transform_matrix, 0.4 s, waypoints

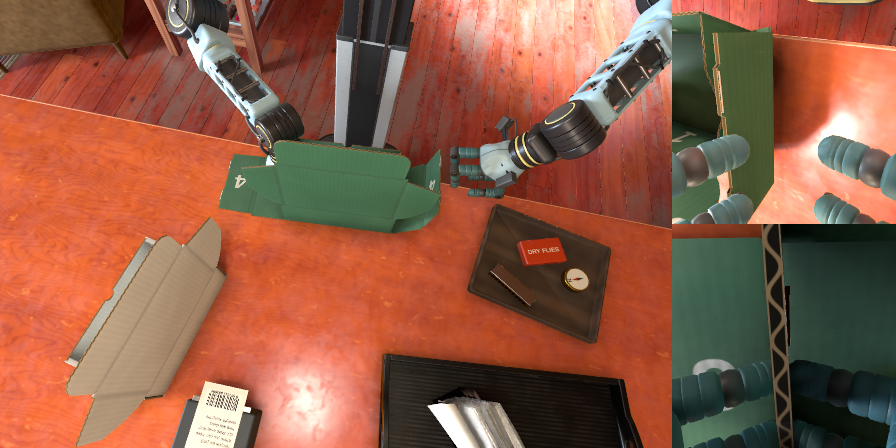R 454 -98 6, 1 0 -100, -8 100 0, 0, tips 19 -6 107, 19 8 108, -19 7 107, -19 -7 107. L 423 250 116, 5 -50 -86, -7 86 -50, 32, tips 19 24 109, 19 -25 109, -19 -25 110, -19 25 110. Base. Camera 826 76 744, -38 -7 -92, -22 98 2
right matrix: -0.997 -0.079 0.008 0.454 -0.079 0.997 0.002 -0.098 -0.008 0.001 -1.000 0.006; gripper: 0.000; thumb: 0.019 -0.006 0.107; index: 0.019 0.008 0.108; middle: -0.019 0.007 0.107; ring: -0.019 -0.007 0.107
left matrix: -0.996 -0.074 0.045 0.423 -0.087 0.862 -0.500 0.250 -0.002 -0.502 -0.865 0.116; gripper: 0.032; thumb: 0.019 0.024 0.109; index: 0.019 -0.025 0.109; middle: -0.019 -0.025 0.110; ring: -0.019 0.025 0.110
base: 0.000 0.000 0.000

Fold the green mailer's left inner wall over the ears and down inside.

right matrix: -0.997 -0.080 0.001 0.454 -0.080 0.997 0.001 -0.100 -0.001 0.001 -1.000 0.001; thumb: 0.019 -0.002 0.105; index: 0.019 0.001 0.103; middle: -0.019 0.003 0.106; ring: -0.019 -0.003 0.105
left matrix: -0.996 -0.074 0.045 0.424 -0.086 0.863 -0.499 0.253 -0.002 -0.501 -0.866 0.108; thumb: 0.019 0.023 0.109; middle: -0.019 -0.025 0.109; ring: -0.019 0.024 0.109
